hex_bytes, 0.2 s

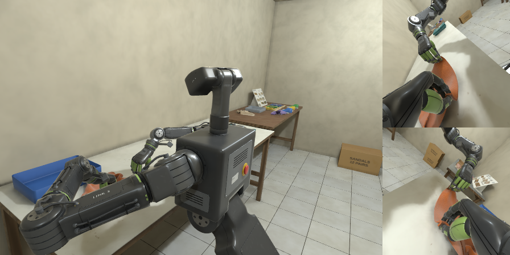R -215 547 1034, -7 99 -9, -54 -12 -83, 1, tips 15 41 123, 21 58 125, 4 57 125, -13 53 122, -28 55 109. L -313 550 852, 4 99 10, -40 11 -91, 0, tips 17 -43 122, 21 -58 124, 4 -57 124, -13 -55 122, -27 -57 110. Base. Camera 1438, 1 27 96, 100 -5 0

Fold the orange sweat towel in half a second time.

7D78137017707E486BFFF80080080080080080080A7F17F68008008007FF7F48007C57D86BA8AC7E87B4FFF800800800800800800800800800800813800800800800800800800
